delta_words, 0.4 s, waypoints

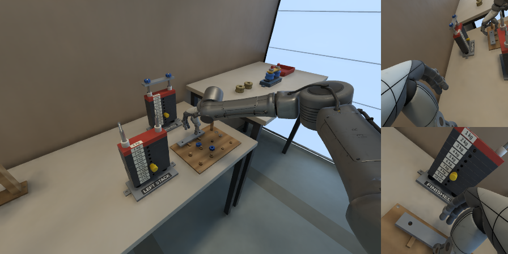R 5 493 655, 0 100 0, -66 0 75, 46, tips 14 20 134, 25 81 135, 6 82 135, -11 43 71. L -500 200 305, 1 100 -1, -24 0 -97, 62, tips 12 -12 134, 26 -90 135, 7 -90 135, -11 -43 71. Base. Head -11 36. Camera 571, 0 59 81, 100 0 0

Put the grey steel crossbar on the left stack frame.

R right 2 down 38 away 2 tipaway 0 close 10t501507500i500496499m500495500r500500499 L right 1 close 1t499500500i500500500m499498500r500500500 B500500500
